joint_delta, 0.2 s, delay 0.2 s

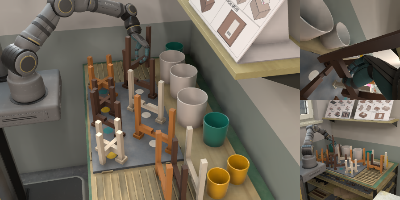R joints -39 47 -17 69 -31 76 73, 535 116 189, -30 -30 -91, 70 -71 0, 11, tips 12 27 104, 20 51 105, 5 51 105. Torso joints 588. Base. Camera 326 -1174 929, 16 79 -59, 98 -20 -1

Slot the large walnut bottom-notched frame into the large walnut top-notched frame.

R499563504510504445548489t502519493i498490496m500491496 B500500500
